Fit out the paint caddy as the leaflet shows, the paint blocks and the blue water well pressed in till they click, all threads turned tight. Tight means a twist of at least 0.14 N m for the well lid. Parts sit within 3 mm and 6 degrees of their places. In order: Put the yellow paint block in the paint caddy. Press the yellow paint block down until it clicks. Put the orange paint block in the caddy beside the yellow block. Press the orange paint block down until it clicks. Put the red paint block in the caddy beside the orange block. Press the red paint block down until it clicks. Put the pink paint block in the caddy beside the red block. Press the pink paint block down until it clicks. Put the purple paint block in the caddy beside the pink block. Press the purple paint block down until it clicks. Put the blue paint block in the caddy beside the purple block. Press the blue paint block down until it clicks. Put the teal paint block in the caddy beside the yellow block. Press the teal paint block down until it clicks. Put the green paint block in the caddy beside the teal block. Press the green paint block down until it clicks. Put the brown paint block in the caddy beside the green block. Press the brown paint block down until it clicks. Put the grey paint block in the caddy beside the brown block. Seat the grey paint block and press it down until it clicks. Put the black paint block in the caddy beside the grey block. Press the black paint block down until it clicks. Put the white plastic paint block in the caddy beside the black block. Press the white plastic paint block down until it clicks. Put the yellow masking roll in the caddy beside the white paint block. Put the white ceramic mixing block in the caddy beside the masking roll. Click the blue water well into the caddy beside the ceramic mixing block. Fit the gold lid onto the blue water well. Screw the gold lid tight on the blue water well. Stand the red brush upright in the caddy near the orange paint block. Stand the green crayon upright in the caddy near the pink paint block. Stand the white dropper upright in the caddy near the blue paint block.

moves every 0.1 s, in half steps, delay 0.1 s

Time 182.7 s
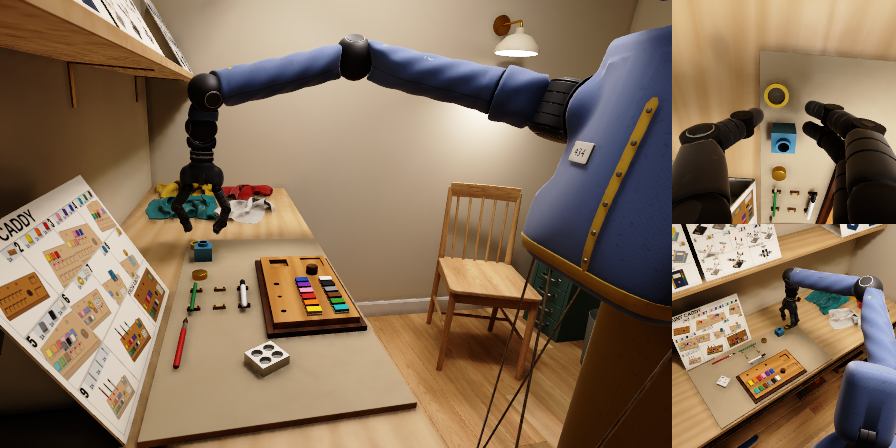C518 R413588508499600499596501527053t500462677i515537678m485537678e512467547

R500514496502500499500
hold
R503496498
hold
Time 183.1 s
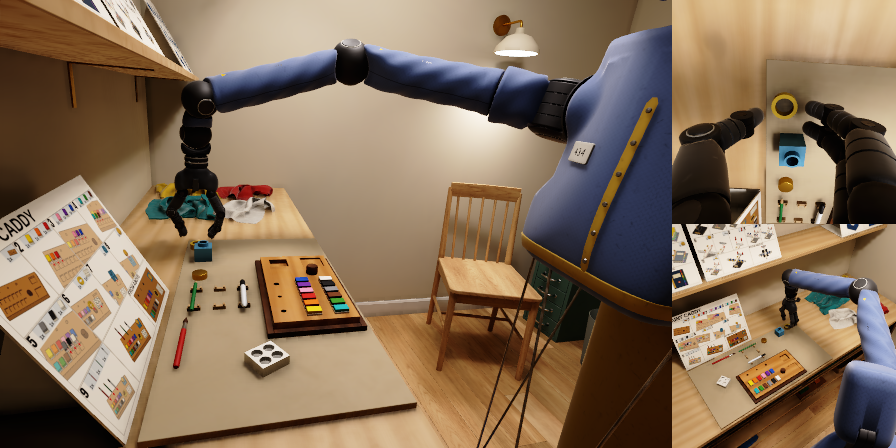C518 R410592509499600500596501527053t500462677i515537678m485537678e511470544

R502498499
R502506499e490508483
R500514500502500499500
R500524500
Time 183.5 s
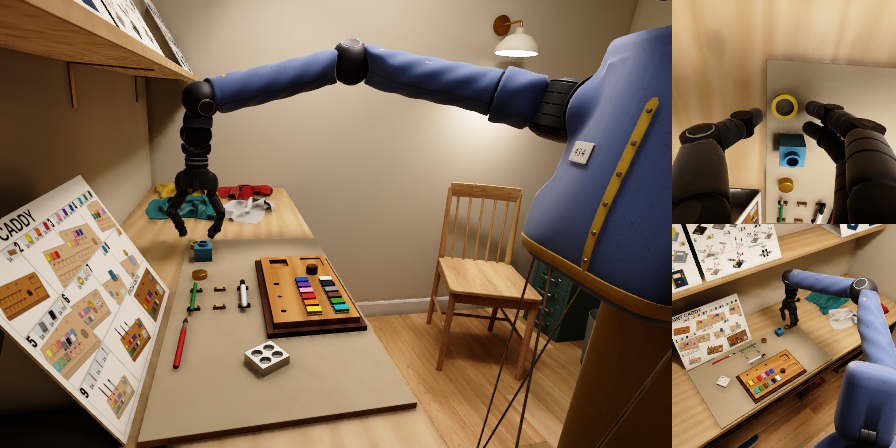C518 R410593509499600500596501527053t500462677i515537678m485537678e511470544

R500532500e490540490
R502528499500500500500e491548496
R502520499e492540493
R503508498e494526494
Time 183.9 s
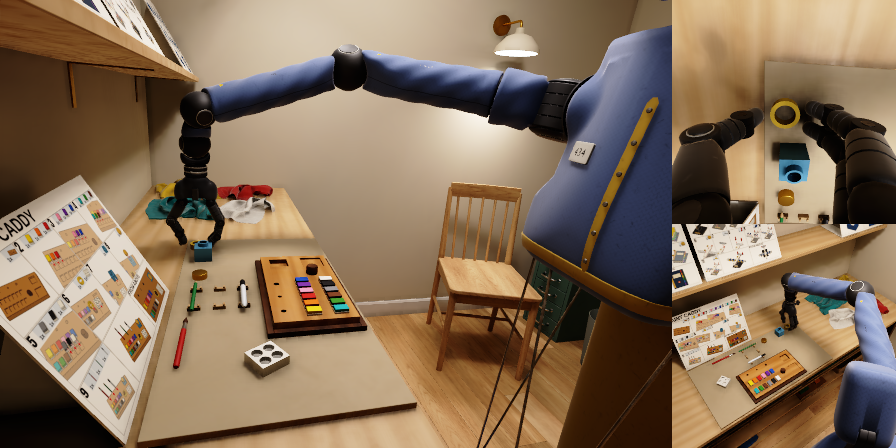C518 R410599510500600500596500527053t500462677i515537678m485537678e509476543

R503500498e495514491
Re494510490
Rt500505500i500495500m500495500
Rt500506500m500494500
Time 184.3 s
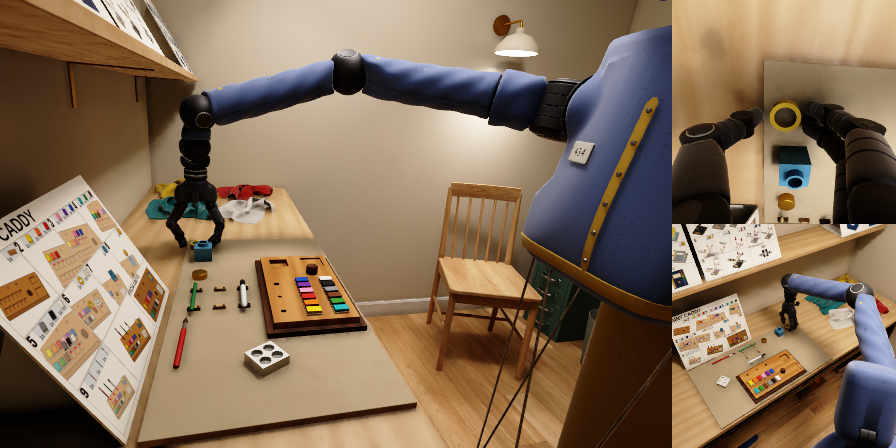C518 R410600510500600500596500527053t500462677i515537678m485537678e509477543

Rt500506500i500495500m500494500
Rt500506500i500495500m500494500
Rt500506500i500495500m500494500
Rt500506500i500495500m500494500
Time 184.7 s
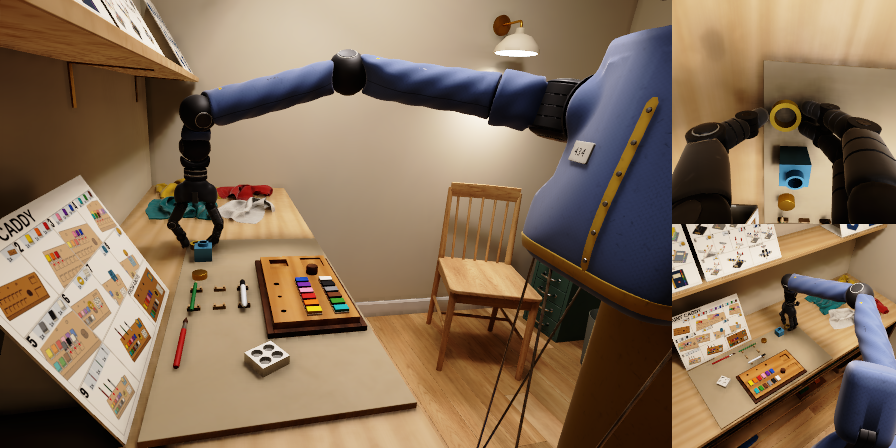C518 R410600510500600500596500527037t500470677i515530678m485529678e509477543

Rt500501500i500495500m500499500
Rt500504499i500498499m500497499
Rt500508497i500496498m500494498
Rt500510497i500494498m500492498
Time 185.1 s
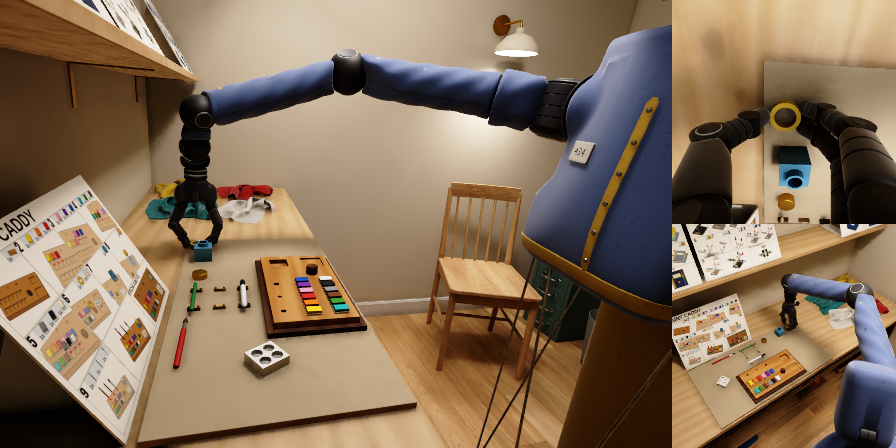C518 R410600510500600500596500527034t500471677i515528678m485528679e509477543

hold
Rm500492498
Rt500509497
hold
hold
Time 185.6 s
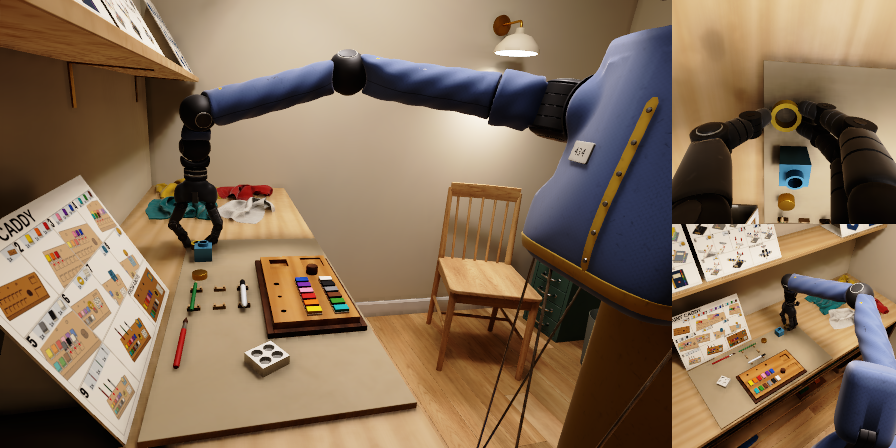C518 R410600510500600500596500527032t500473677i515527678m485528678e509477543

Rt500509497i500494498m500491497
hold
R504494500
hold
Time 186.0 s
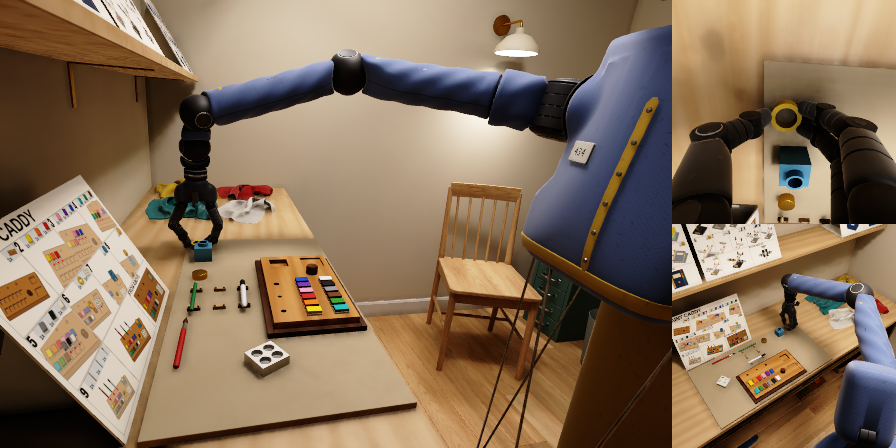C518 R410600510500600500596500527031t500473676i515526677m485527678e509477543

hold
hold
R502484499
R503464498
R514434492499500503500
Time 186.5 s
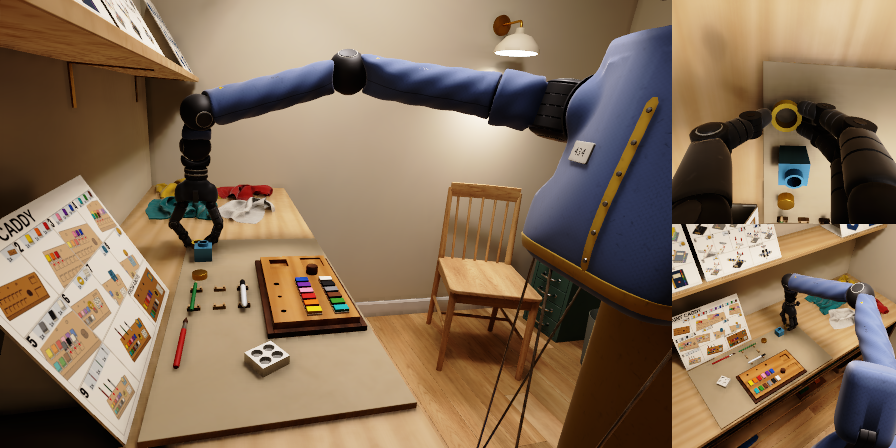C518 R410599510500600500596500527031t500473676i515526677m485528678e509476543

R531416485
R561422470
R589444455501500497500
R606472448e524480539
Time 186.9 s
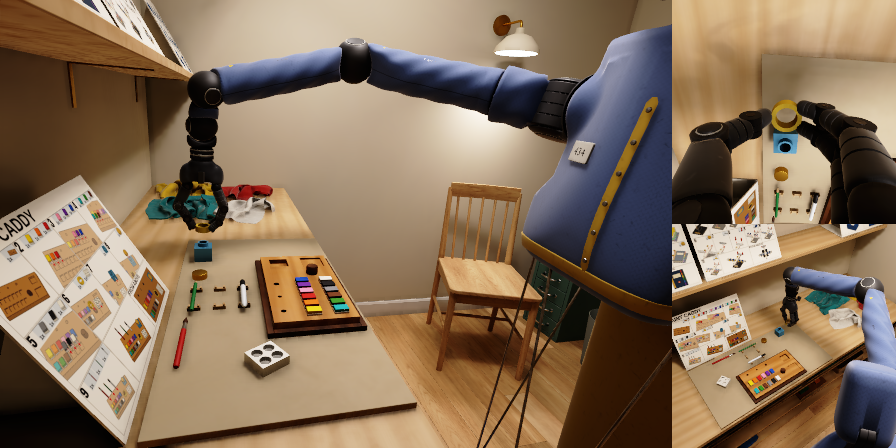C518 R416585507498600500596502527030t500473676i515525677m485528678e514467551

R612488442500500496500e522488536
R616498442e522494536
R614498441i500497500m500490497
R616498442
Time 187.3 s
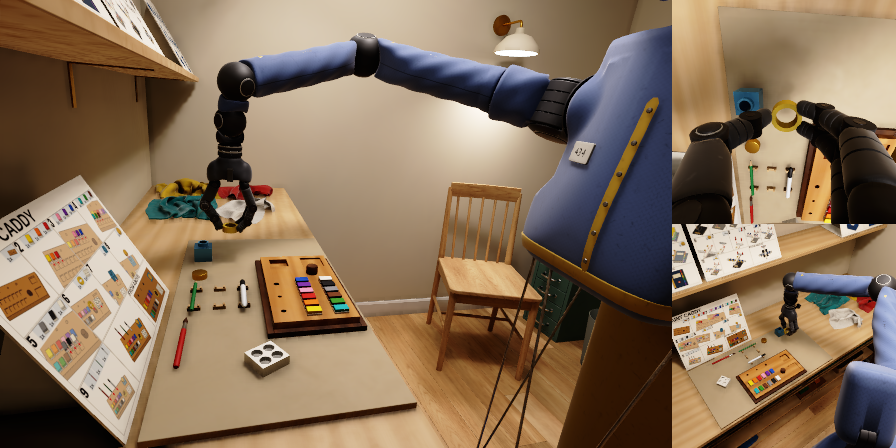C518 R439581495499600501596501527030t500474676i515525677m485528678e521462561

R617498439
R616500442e510504517
R615498440499500498500e507498508
R616498442
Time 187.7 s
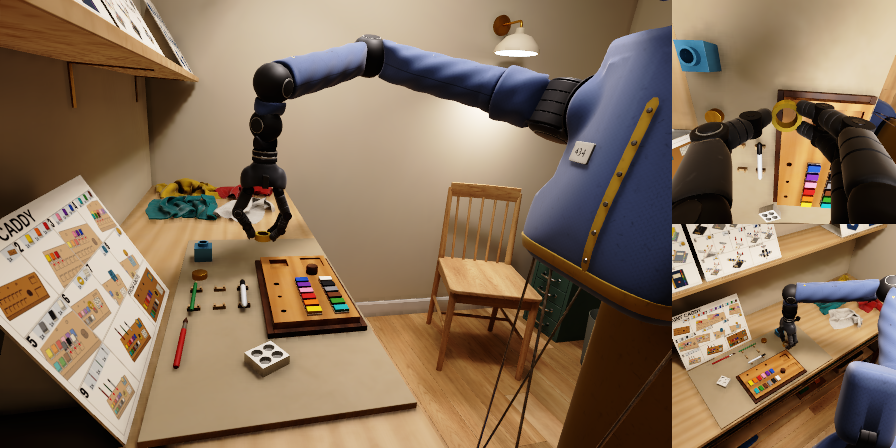C518 R465581482498600501596501526030t500474676i515524677m485528678e525461567

R616500442
R606508448501500497500
R589516455e489508488
R554524470
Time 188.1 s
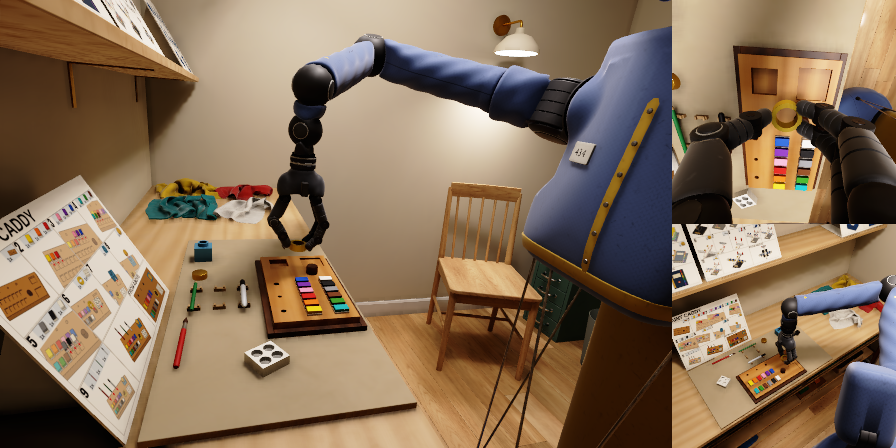C518 R488582471498600501596502526030t500474676i515524677m485528678e524462566

R526526485t500508498i500499500
R509518495t500506499m500491498
hold
Ri500499500m500492498
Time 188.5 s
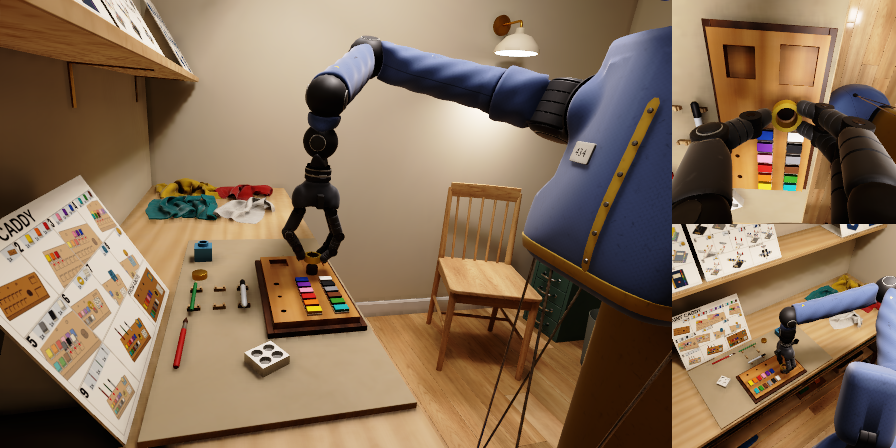C518 R493587468499600501596501526030t500473676i515525678m485528678e523464565

Rt500507498
hold
R502498499
hold
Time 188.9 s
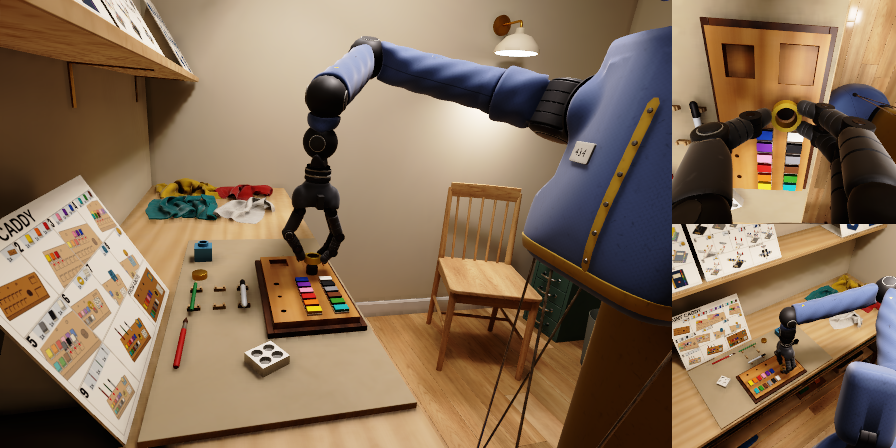C518 R493587468499600501596501526031t500473677i515526678m485528678e523464565

R499500498
Ri500496499
hold
R503496498t500508497
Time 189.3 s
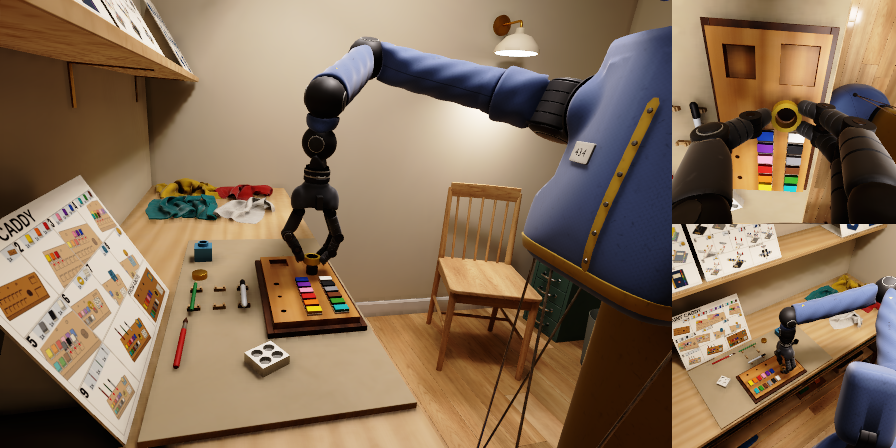C518 R493587468499600501596500526032t500473677i515527678m485528678e523464564

hold
R503498498m500491498
R503502498
R503506498
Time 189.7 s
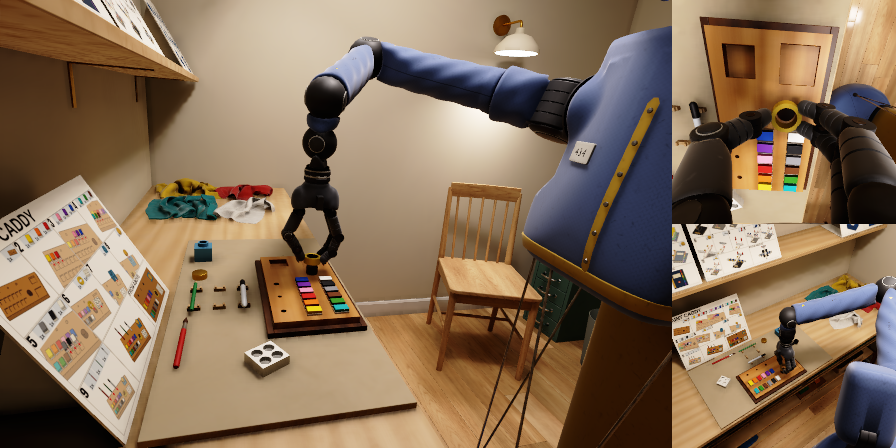C518 R493587468499600501596500526031t500473676i515527678m485528678e523465564

R503506496
R503510496
R503516498
R502518499i500495498m500491497
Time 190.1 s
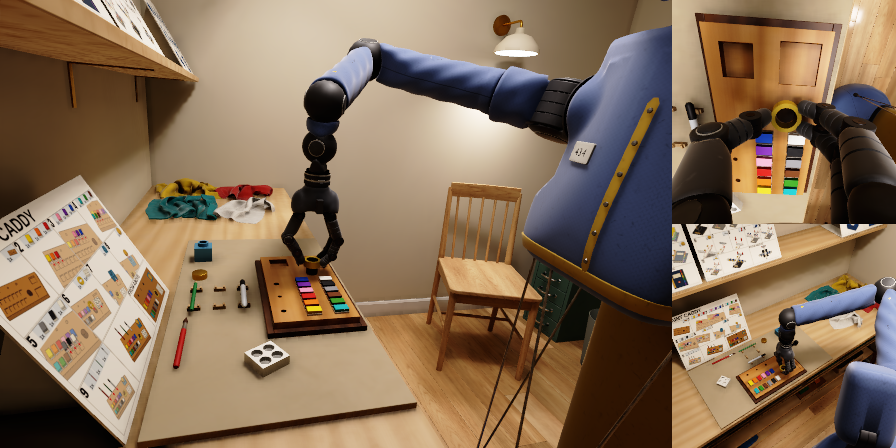C518 R493590468499600501596500527031t500473676i515527678m485527678e522466564

R502516499t500509498
R502510499t500504499i500497499m500495499
R502504499t500501500i500500501m500500501
Rt500499500i500502501m500502501
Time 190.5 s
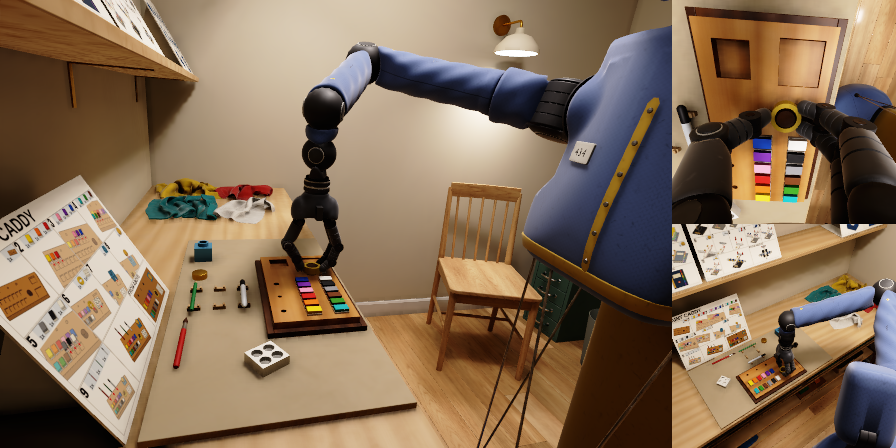C518 R493593468499600501596500527032t500472677i515526678m485528678e521468564

Rt500498500i500503500m500503500
Rt500496499i500504499m500504499
Rt500495499i500505499m500505499
Rt500496500i500504500m500503500
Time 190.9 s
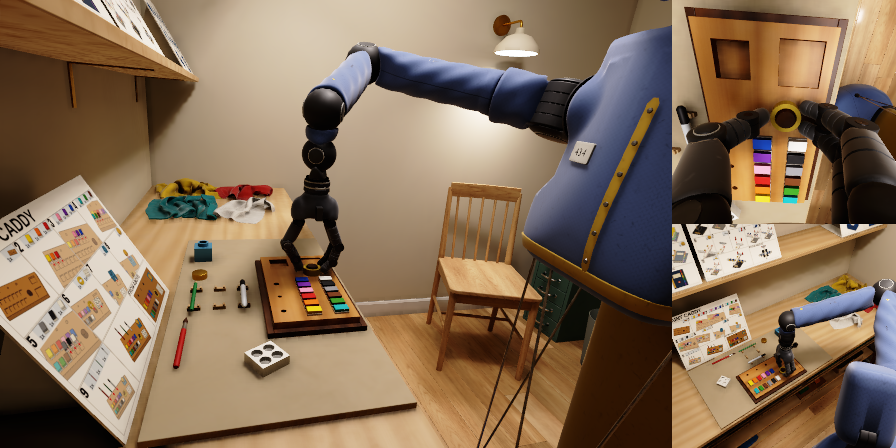C518 R493593468499600501596500526039t500469676i515530678m485531678e521468564

Rm500501500
hold
hold
R502484499
R502472495500498500500t500496500i500504500m500503500
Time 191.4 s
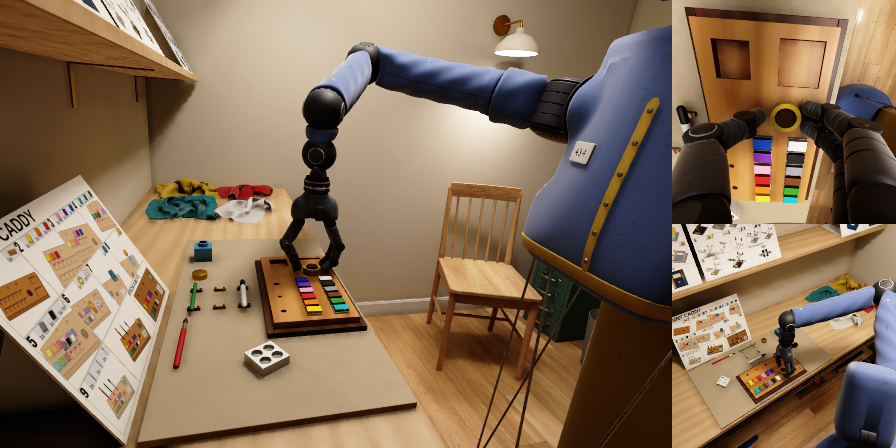C518 R493592468499600501596500526045t500466676i515533678m485534678e522468564

R497462470500494500500t500489500i500511500m500510500e493474479
R494460439500488500500i500510500
R489472410500482500500
R484488390500478500500
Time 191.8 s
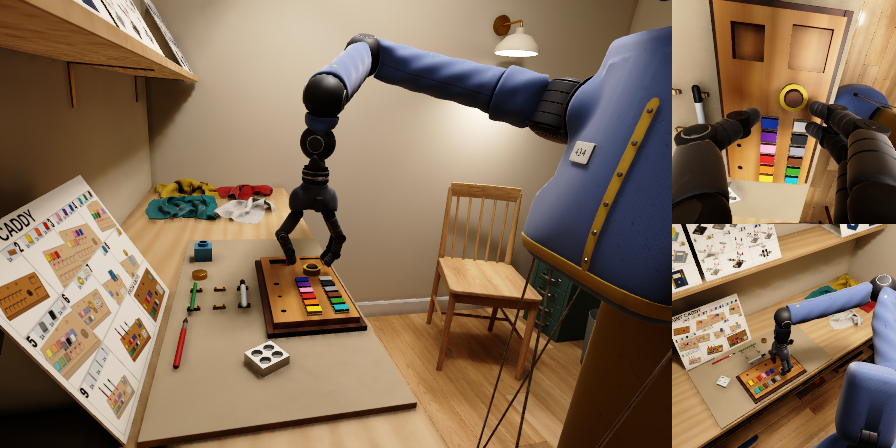C518 R491585457499600500594501534064t500456676i515543678m485543678e517463554

R484498381500478500500e451498392
R484498381500478500500e457496394
R484498381500476500500e461500393
R485498383498476501500e467502392
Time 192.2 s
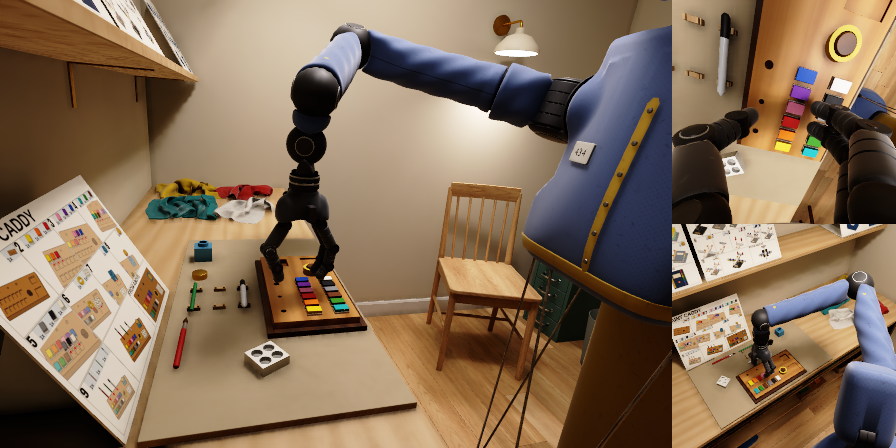C518 R488586435500600501588500548066t500455676i515543678m485543678e510461537

R483496384498476501500
R482494382498476501500
R485496383498478501500
R484500385499478503500
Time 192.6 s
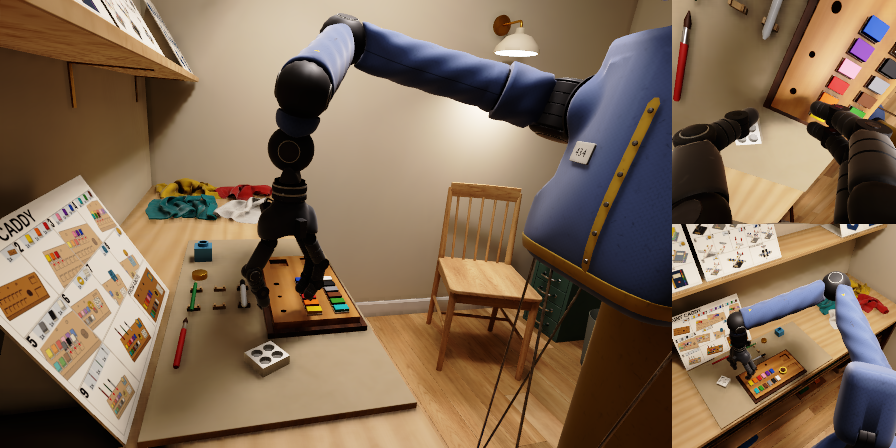C518 R484585410500600500578499562066t500455676i515543678m485543678e503461512

R486508398499480503500e491508397
R490516416498484501500e494512416
R494522448498490501500
R498524480
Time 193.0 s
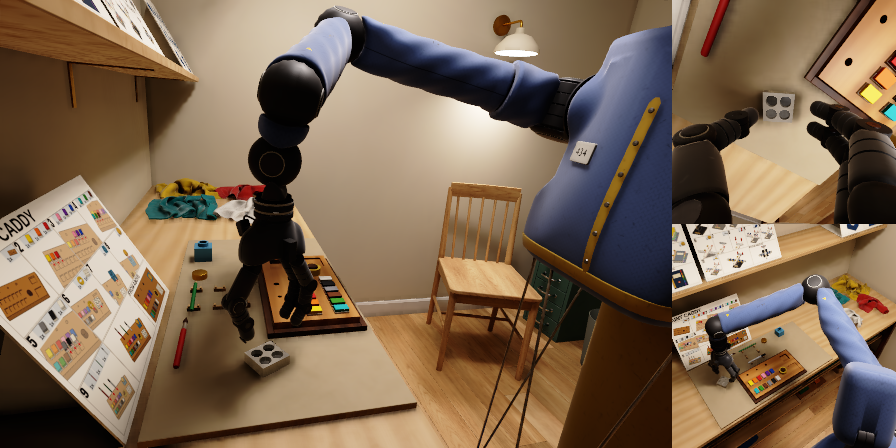C518 R481588390500600501569499572066t500455676i515543678m485543678e501462491

R501514497
hold
hold
R503506496
